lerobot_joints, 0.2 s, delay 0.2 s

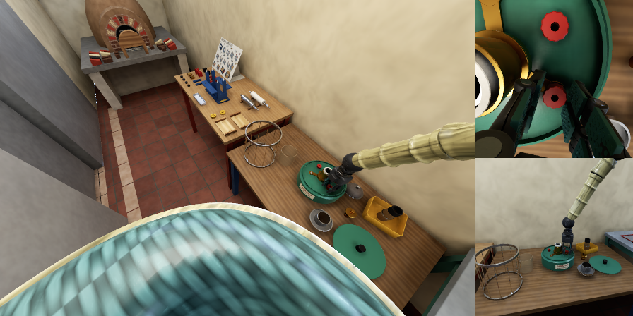R joints 109 2 19 90 -45 -27 80, 758 -67 816, 0 0 -100, -55 -83 0, 33. Torso joints 780. Base. Camera 106 50 1620, 46 40 -80, 66 -75 0
{"j1.pos": 108.9, "j2.pos": 1.8, "j3.pos": 19.3, "j4.pos": 90.0, "j5.pos": -44.6, "j6.pos": -27.3, "j7.pos": 79.6, "grip.pos": 29, "t1.pos": 779.6, "forward.pos": 0.0, "left.pos": 0.0, "turn_left.pos": 0.0}

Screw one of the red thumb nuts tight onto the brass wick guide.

{"j1.pos": 105.8, "j2.pos": 9.3, "j3.pos": 27.9, "j4.pos": 90.6, "j5.pos": -61.1, "j6.pos": -33.9, "j7.pos": 36.6, "grip.pos": 29, "t1.pos": 779.9, "forward.pos": 0.0, "left.pos": 0.0, "turn_left.pos": 0.0}
